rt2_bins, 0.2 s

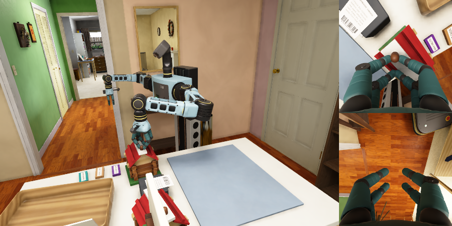R 308 -540 159, 0 0 -100, 26 96 0, 26, tips 18 -21 131, 19 21 131, -19 22 131, -19 -21 131. L 447 350 185, 1 1 -100, 57 -82 0, 10, tips 19 12 129, 19 -15 130, -19 -4 130, -19 5 130. Base. Camera 806 1146 674, -51 -78 -36, -82 56 -5

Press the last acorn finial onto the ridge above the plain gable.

0 128 128 128 128 128 128 195 128 128 128 128 128 128 128 128 128 128 128 128 128 128 134 128 128 128 255 128 127 126 129 128 131 128 128 128 128 128 128 128 128 128
